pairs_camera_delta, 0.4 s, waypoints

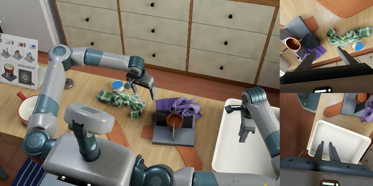R 434 186 1491, 5 66 75, 13 -75 65, 22. L 23 4 1801, 16 50 85, -87 -34 36, 97. Base. Camera 1522, -5 -66 -75

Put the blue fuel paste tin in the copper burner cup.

R: position x=+0 y=+0 z=+0 | L: position x=-91 y=-58 z=+83 rotation rx=-1.7 ry=-9.2 rz=-9.2 | base forward=+0 left=+0 turn_left=+0.0
